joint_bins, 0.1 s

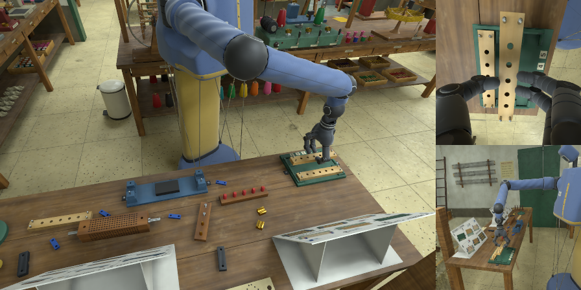R joints 93 14 -112 93 -68 2 12, 755 37 88, 0 0 -100, -92 40 0, 28, tips 0 -27 159, 15 24 161, -15 24 161. Torso joints 760. Base. Camera 1099 -799 880, -57 45 -68, 60 80 2

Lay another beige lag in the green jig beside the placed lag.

126 127 127 125 129 127 127 22 128 128 128 128 128 128 128 128 128 128 128 128 128
